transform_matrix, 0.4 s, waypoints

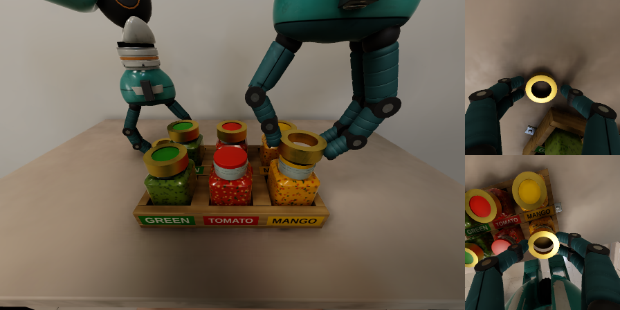R 349 -77 113, 0 -1 -100, -20 -98 1, 40, tips 0 -28 145, 12 28 146, -12 29 146. L 501 154 18, -1 0 -100, 38 -93 0, 58, tips 0 38 145, 12 -37 147, -12 -37 147. Base. Head 0 35. Camera 196 0 195, 82 0 -57, 0 -100 0
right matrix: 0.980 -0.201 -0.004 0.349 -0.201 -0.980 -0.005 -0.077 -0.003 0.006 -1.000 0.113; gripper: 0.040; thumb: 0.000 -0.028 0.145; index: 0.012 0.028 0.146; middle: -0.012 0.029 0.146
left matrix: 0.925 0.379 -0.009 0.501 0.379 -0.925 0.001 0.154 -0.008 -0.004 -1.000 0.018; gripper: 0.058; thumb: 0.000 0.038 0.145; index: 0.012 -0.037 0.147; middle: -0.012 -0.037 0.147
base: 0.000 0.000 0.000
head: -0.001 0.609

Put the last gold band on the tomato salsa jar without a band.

right matrix: 0.982 -0.191 -0.003 0.349 -0.191 -0.982 -0.005 -0.077 -0.002 0.006 -1.000 0.097; gripper: 0.025; thumb: 0.000 0.004 0.132; index: 0.012 0.001 0.136; middle: -0.012 0.001 0.136
left matrix: 0.925 0.379 -0.007 0.501 0.379 -0.925 0.001 0.154 -0.006 -0.003 -1.000 0.017; gripper: 0.043; thumb: 0.000 0.030 0.145; index: 0.012 -0.029 0.147; middle: -0.012 -0.029 0.147
